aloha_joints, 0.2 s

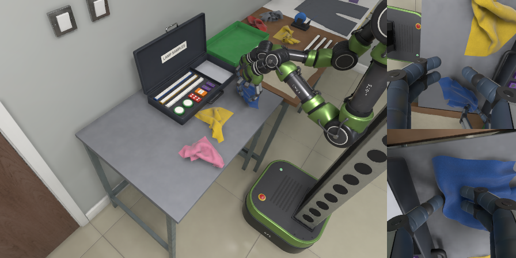R joints -19 11 74 -17 -48 -153, 571 -78 844, 0 0 -100, -100 2 0, 24, tips 0 -21 146, 12 20 146, -12 20 147. L joints -14 -13 123 -13 -71 -161, 433 162 982, 0 1 -100, 99 10 0, 29, tips 0 24 146, 12 -23 147, -12 -22 146. Torso joints 758. Base. Camera 115 1000 1761, 37 -52 -77, -77 -63 5
[-0.238, -0.226, 2.139, -0.235, -1.247, -2.803, 0.23, 0.000, 0.024, 0.146, 0.012, -0.023, 0.147, -0.012, -0.022, 0.146, -0.331, 0.184, 1.293, -0.299, -0.831, -2.665, 0.19, 0.000, -0.021, 0.146, 0.012, 0.020, 0.146, -0.012, 0.020, 0.147, 0.758, 0.000, 0.000, 0.000]

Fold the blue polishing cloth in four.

[-0.238, -0.227, 2.140, -0.235, -1.247, -2.803, 0.23, 0.000, 0.024, 0.146, 0.012, -0.023, 0.147, -0.012, -0.022, 0.146, -0.330, 0.166, 1.359, -0.286, -0.878, -2.685, 0.27, 0.000, -0.026, 0.145, 0.012, 0.025, 0.146, -0.012, 0.025, 0.147, 0.758, 0.000, 0.000, 0.000]
